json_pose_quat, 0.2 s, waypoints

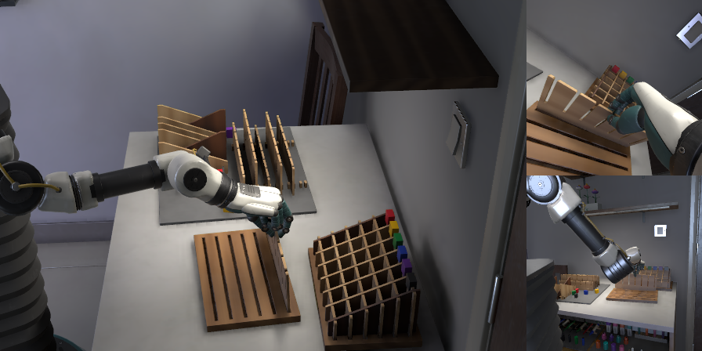R 535 -525 123, 30 -6 -95, 88 -37 30, 0, tips 15 41 123, 23 54 126, 6 55 125, -10 43 56, -22 42 51. Base. Camera -88 -1683 1067, 39 75 -53, 88 -47 -1
{"arm": {"position": [0.535, -0.525, 0.123], "rotation": [0.110, 0.821, 0.550, 0.108], "gripper": 0.000, "thumb": [0.015, 0.041, 0.123], "index": [0.023, 0.054, 0.126], "middle": [0.006, 0.055, 0.125], "ring": [-0.010, 0.043, 0.056], "little": [-0.022, 0.042, 0.051]}, "base": [0.000, 0.000, 0.000]}

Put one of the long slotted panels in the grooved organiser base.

{"arm": {"position": [0.535, -0.523, 0.110], "rotation": [0.143, 0.818, 0.545, 0.119], "thumb": [0.018, 0.061, 0.115], "index": [0.020, 0.041, 0.120], "middle": [0.006, 0.041, 0.118], "ring": [-0.011, 0.043, 0.056], "little": [-0.021, 0.041, 0.052]}}
